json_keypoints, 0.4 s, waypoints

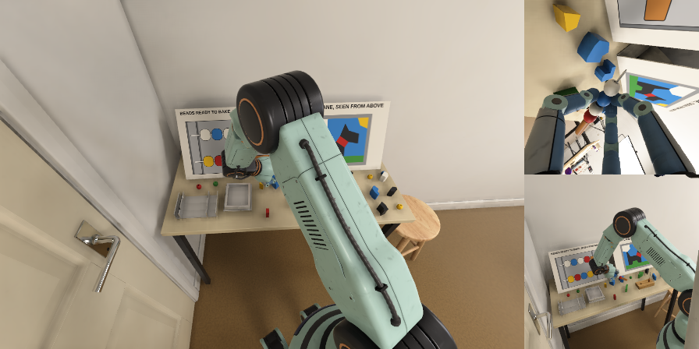R 505 -155 882, 9 -74 -66, 15 -65 75, 11, tips 0 -28 146, 6 2 147, -5 2 147. Base. Camera 42 173 1519, 58 -31 -75, -47 -88 0
{"arm": {"points": [494.5, -65.4, 961.5, 502.8, -144.7, 870.5, 507.4, -164.5, 893.3], "thumb": [0.0, -28.3, 146.0], "index": [5.8, 2.2, 147.3], "middle": [-4.8, 2.1, 146.7]}, "base": [0.0, 0.0, 0.000]}

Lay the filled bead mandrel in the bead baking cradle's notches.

{"arm": {"points": [517.9, 13.3, 971.9, 535.5, -49.5, 869.5, 549.4, -74.0, 893.6], "thumb": [0.0, -13.4, 140.7], "index": [-15.1, -8.8, 132.4], "middle": [15.2, -8.6, 131.7]}, "base": [-0.2, -0.1, 0.000]}
